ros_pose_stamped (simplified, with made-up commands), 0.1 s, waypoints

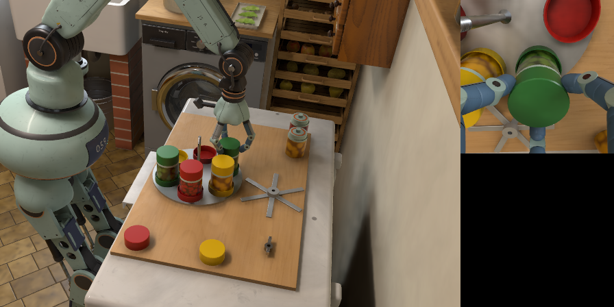R 481 -34 107, 0 0 -100, 53 85 0, 51, tips 0 -32 145, 29 18 145, -30 18 146. Base. Camera 632 -1138 885, -11 80 -59, 98 18 8
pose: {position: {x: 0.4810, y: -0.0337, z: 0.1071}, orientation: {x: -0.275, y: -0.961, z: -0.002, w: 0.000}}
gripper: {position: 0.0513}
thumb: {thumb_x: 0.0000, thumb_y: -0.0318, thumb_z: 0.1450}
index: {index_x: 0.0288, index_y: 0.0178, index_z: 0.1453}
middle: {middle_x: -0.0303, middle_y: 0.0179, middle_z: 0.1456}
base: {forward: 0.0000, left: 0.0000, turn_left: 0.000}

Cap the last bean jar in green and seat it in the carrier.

pose: {position: {x: 0.4810, y: -0.0337, z: 0.1068}, orientation: {x: -0.275, y: -0.961, z: -0.001, w: 0.001}}
gripper: {position: 0.0574}
thumb: {thumb_x: 0.0000, thumb_y: -0.0359, thumb_z: 0.1454}
index: {index_x: 0.0324, index_y: 0.0199, index_z: 0.1457}
middle: {middle_x: -0.0338, middle_y: 0.0199, middle_z: 0.1458}
base: {forward: 0.0003, left: 0.0002, turn_left: 0.001}
